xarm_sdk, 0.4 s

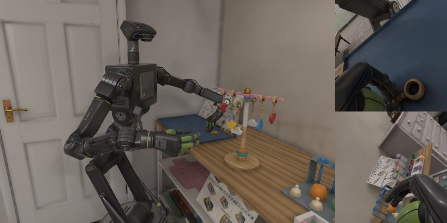R 462 -372 1100, 57 82 0, 82 -57 -8, 30, tips 15 24 125, 24 69 126, 6 69 125, -10 40 66, -22 39 59. L 377 470 821, 0 0 -100, 70 71 0, 5, tips 15 -36 124, 24 -56 125, 7 -56 126, -10 -40 64, -21 -39 58. Base. Camera 652 -1077 1383, -36 89 -27, 93 37 0
right.set_servo_cartesian([461.7, -371.7, 1099.9, -89.2, -85.5, -35.7])
right.set_gripper_position(265)
right.move_thumb(15.1, 24.5, 124.5)
right.move_index(23.7, 69.4, 125.6)
right.move_middle(6.3, 69.4, 125.3)
right.move_ring(-9.8, 40.1, 66.0)
right.move_little(-21.7, 38.9, 59.5)
left.set_servo_cartesian([377.0, 470.4, 820.7, 179.8, -0.1, 135.4])
left.set_gripper_position(46)
left.move_thumb(15.2, -36.1, 124.4)
left.move_index(23.5, -56.3, 125.5)
left.move_middle(6.7, -56.2, 125.6)
left.move_ring(-9.8, -40.3, 63.9)
left.move_little(-21.5, -39.4, 57.7)
base.move(0.0, 0.0, 0.0)

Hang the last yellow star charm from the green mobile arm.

right.set_servo_cartesian([461.5, -371.7, 1100.2, -89.0, -85.5, -35.9])
right.set_gripper_position(270)
right.move_thumb(15.3, 24.6, 124.5)
right.move_index(23.6, 70.2, 125.5)
right.move_middle(6.3, 68.9, 125.2)
right.move_ring(-9.8, 40.3, 65.3)
right.move_little(-21.5, 38.9, 59.6)
left.set_servo_cartesian([380.8, 480.0, 902.4, 182.7, 1.1, 145.1])
left.set_gripper_position(0)
left.move_thumb(16.1, -48.1, 120.2)
left.move_index(22.5, -49.1, 123.6)
left.move_middle(6.3, -50.5, 122.9)
left.move_ring(-9.7, -40.3, 59.6)
left.move_little(-20.6, -39.9, 54.9)
